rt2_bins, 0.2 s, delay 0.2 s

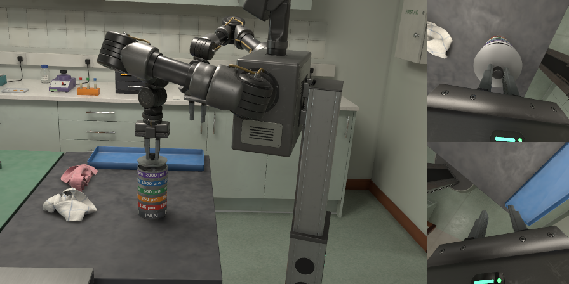R 399 -300 272, 0 0 -100, 96 -26 0, 44. L 437 60 219, 0 0 -100, -96 -26 0, 21. Base. Camera -168 1400 743, 27 -92 -30, -96 -29 5

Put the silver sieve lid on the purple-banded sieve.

0 128 128 128 128 128 128 153 128 128 123 128 128 128 140 128 128 128
